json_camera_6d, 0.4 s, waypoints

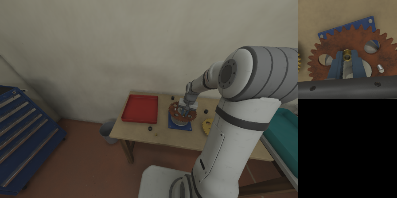R 250 106 704, 0 74 67, -93 -24 26, 14. Base. Head 10 42. Camera 703, 0 -74 -67
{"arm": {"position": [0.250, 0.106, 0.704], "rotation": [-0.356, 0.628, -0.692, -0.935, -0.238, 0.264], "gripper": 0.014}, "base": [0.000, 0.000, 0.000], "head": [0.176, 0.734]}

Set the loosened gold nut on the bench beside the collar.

{"arm": {"position": [0.230, 0.099, 0.690], "rotation": [-0.623, 0.525, -0.580, -0.782, -0.417, 0.463], "gripper": 0.000}, "base": [0.000, 0.000, 0.000], "head": [0.174, 0.732]}
